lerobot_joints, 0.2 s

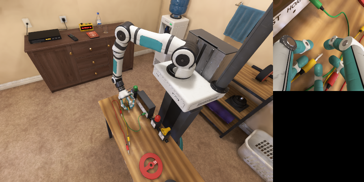R joints 51 80 94 25 55 -69, 295 -152 46, -15 75 -64, 97 -1 -24, 43, tips 0 -29 147, 28 -9 147, 17 24 147, -18 24 147, -28 -9 147. Torso joints 845. Base. Camera 555 425 931, -32 -60 -73, -91 41 6
{"j1.pos": 51.3, "j2.pos": 79.7, "j3.pos": 94.3, "j4.pos": 25.4, "j5.pos": 55.2, "j6.pos": -68.7, "grip.pos": 27, "thumb_x.pos": 0.0, "thumb_y.pos": -29.3, "thumb_z.pos": 146.7, "index_x.pos": 27.9, "index_y.pos": -8.9, "index_z.pos": 146.8, "middle_x.pos": 17.5, "middle_y.pos": 23.9, "middle_z.pos": 146.6, "ring_x.pos": -17.7, "ring_y.pos": 24.1, "ring_z.pos": 146.9, "little_x.pos": -28.3, "little_y.pos": -8.8, "little_z.pos": 146.9, "t1.pos": 845.1, "forward.pos": 0.0, "left.pos": 0.0, "turn_left.pos": 0.0}

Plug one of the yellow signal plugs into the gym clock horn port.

{"j1.pos": 54.0, "j2.pos": 79.6, "j3.pos": 95.3, "j4.pos": 29.1, "j5.pos": 54.3, "j6.pos": -68.8, "grip.pos": 27, "thumb_x.pos": 0.0, "thumb_y.pos": -28.7, "thumb_z.pos": 146.8, "index_x.pos": 28.0, "index_y.pos": -8.8, "index_z.pos": 146.8, "middle_x.pos": 17.6, "middle_y.pos": 23.9, "middle_z.pos": 146.6, "ring_x.pos": -18.1, "ring_y.pos": 24.7, "ring_z.pos": 147.1, "little_x.pos": -28.7, "little_y.pos": -8.6, "little_z.pos": 147.1, "t1.pos": 845.1, "forward.pos": -0.1, "left.pos": 0.0, "turn_left.pos": 0.0}
